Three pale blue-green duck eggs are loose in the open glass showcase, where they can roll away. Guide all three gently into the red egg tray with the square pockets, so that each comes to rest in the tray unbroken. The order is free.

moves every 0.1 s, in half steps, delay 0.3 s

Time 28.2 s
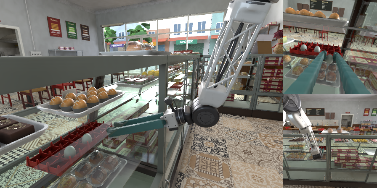C515 R460584417412533535537500593038e578429340

R495500504502504504500
R500498500
hold
hold
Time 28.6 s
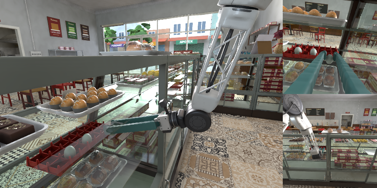C515 R457584421413529540542500591038e573432341

hold
R490490502501494502500
R480482504502488504500
R468476507501486506500
R459474511501486508500
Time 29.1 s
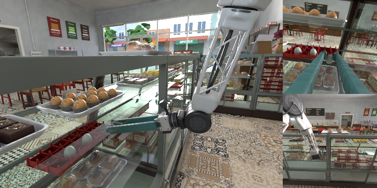C515 R456583421413529540542500591038e573433341

R453482513503490507500
R454492515503496507500
R457502512
R465512510501500502500
